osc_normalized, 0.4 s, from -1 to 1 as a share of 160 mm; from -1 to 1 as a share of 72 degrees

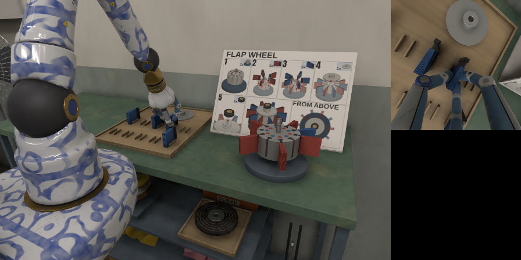R 516 40 48, 40 2 -91, 5 -100 0, 13, tips 0 -15 147, 11 8 146, -11 8 146. Base. Camera -208 -443 411, 80 42 -43, 45 -89 -5

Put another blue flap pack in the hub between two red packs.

[-0.007, -0.014, 0.061, 0.000, 0.000, 0.000, 1.00, 0.000, 0.030, -0.016, -0.029, -0.030, -0.020, 0.013, -0.029, -0.008, 0.000, 0.000, 0.000]
